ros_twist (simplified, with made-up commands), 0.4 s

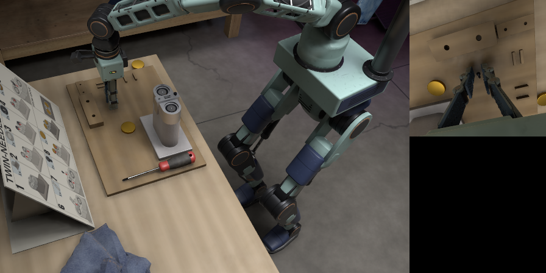R 582 -242 833, 0 0 -100, -17 -99 0, 19. Camera 959 657 1851, -41 -49 -77, -83 55 9

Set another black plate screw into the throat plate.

twist: {linear: {x: 0.000, y: -0.002, z: 0.000}, angular: {x: 0.00, y: 0.00, z: 0.00}}
gripper: {position: 0.000}
